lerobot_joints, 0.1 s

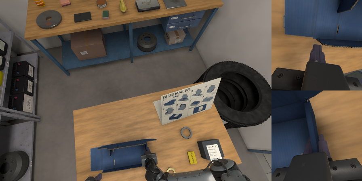R joints 19 24 -123 85 46 -54 68, 156 -77 25, 47 12 -87, 25 -97 0, 13. L joints -23 50 -88 97 42 -22 75, -27 207 57, 31 -24 -92, 19 -93 31, 0. Torso joints 750. Base. Camera 215 6 997, 36 4 -93, 11 -99 0
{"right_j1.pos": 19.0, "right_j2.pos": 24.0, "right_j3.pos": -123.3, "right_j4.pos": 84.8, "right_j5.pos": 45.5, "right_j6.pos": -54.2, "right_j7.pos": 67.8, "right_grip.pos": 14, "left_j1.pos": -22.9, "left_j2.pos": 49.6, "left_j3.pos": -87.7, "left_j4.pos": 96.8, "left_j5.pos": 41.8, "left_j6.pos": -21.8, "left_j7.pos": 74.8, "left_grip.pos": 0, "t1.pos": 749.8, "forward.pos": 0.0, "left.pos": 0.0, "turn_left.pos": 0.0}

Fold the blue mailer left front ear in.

{"right_j1.pos": 18.8, "right_j2.pos": 23.4, "right_j3.pos": -123.8, "right_j4.pos": 83.8, "right_j5.pos": 46.7, "right_j6.pos": -53.6, "right_j7.pos": 67.7, "right_grip.pos": 7, "left_j1.pos": -21.0, "left_j2.pos": 47.6, "left_j3.pos": -86.7, "left_j4.pos": 98.9, "left_j5.pos": 39.2, "left_j6.pos": -28.1, "left_j7.pos": 73.6, "left_grip.pos": 0, "t1.pos": 749.8, "forward.pos": 0.0, "left.pos": 0.0, "turn_left.pos": 0.0}
